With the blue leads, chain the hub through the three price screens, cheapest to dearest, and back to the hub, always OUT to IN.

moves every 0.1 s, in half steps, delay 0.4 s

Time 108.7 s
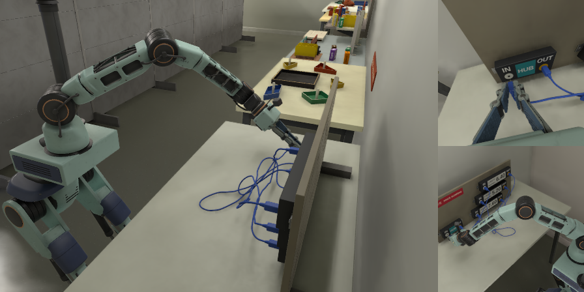C528 R574646520573560468462498408014e456557510

R507500498
R512500496
R512500496
R512500496
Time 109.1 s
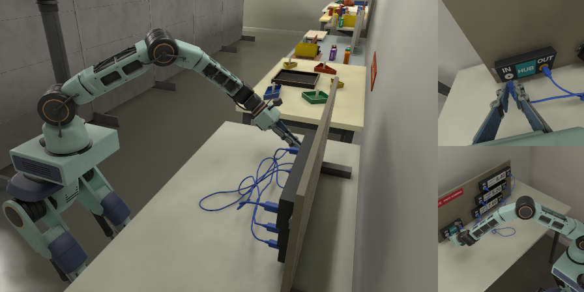C528 R574646520573560468462498408014e456557510

R512500496503500499500
R512502496
R514500497
R517500494
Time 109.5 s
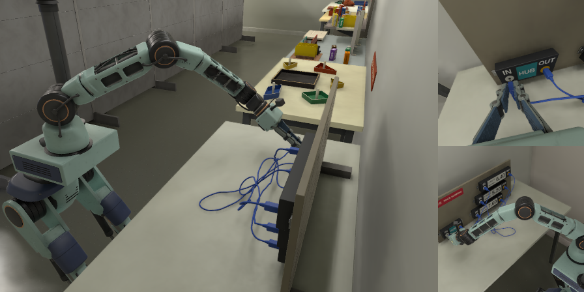C528 R576646519573560468462498408014e457558510

R520500493
R520500493
R522500491
R525500490
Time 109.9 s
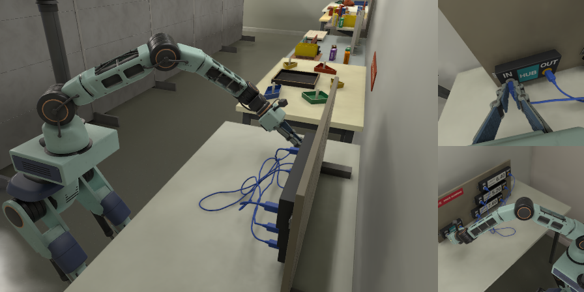C528 R579646518573561469461499408014e458560509

R527500491
hold
hold
R520500493
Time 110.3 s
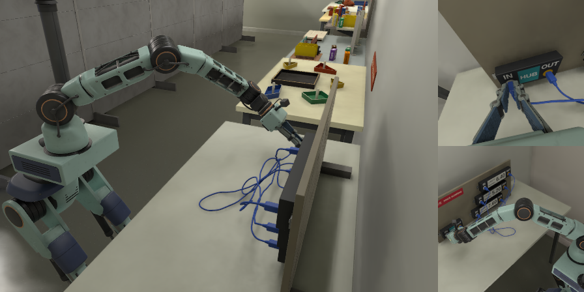C528 R580646518572562469461498408014e459562508

R512500496
R505500498
R497500501
hold
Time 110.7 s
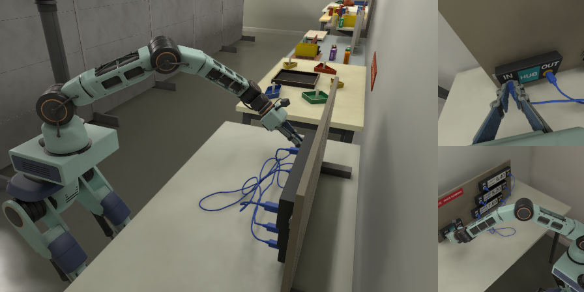C528 R580646518572562469461498408014e459562508

R497500501
hold
hold
R498498499
